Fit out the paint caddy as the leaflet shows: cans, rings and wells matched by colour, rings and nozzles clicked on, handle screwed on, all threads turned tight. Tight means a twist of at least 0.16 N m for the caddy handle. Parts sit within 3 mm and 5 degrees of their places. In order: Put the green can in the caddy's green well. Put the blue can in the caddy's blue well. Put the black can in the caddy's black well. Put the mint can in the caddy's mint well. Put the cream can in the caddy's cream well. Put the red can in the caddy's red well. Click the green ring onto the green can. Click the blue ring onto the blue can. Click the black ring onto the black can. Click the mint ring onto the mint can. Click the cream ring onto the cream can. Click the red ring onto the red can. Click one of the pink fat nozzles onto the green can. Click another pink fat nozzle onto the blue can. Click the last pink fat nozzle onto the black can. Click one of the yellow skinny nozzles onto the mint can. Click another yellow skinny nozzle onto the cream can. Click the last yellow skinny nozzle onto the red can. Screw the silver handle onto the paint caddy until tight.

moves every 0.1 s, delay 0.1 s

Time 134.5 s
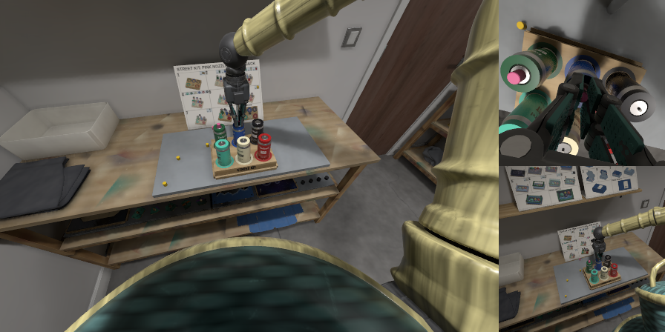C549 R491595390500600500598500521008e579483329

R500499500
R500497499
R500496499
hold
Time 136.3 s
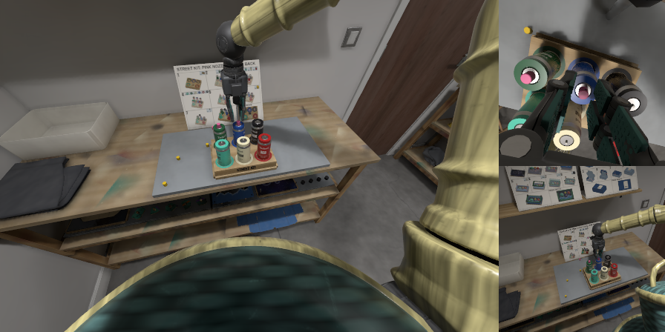C549 R486588395500600500598500521025e573484331

R463510538e460523526
R463514537e460527526
R463517538e460529525
R464522537e460532523
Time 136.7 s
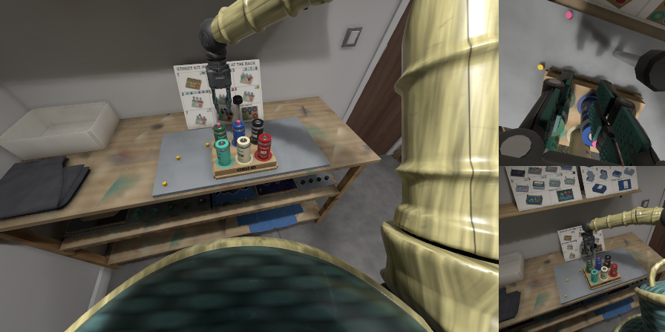C549 R471592411500600499598500521031e556495342

R466527534e461535522
R472534529e467536520
R478541523e473534518
R486543514e481529514
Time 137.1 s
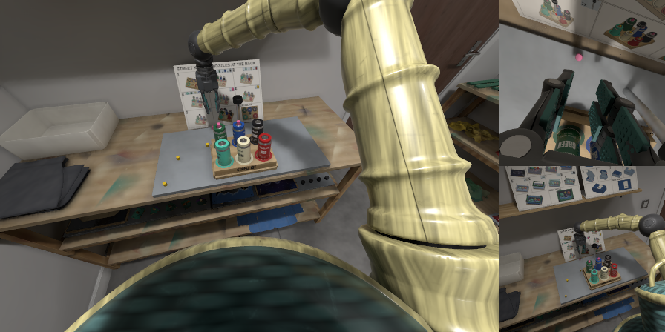C549 R458604425500600499598500521031e542511351

R493539507e489522510
R498529502e495514506
R500518501e498508504
R500509500e500504502
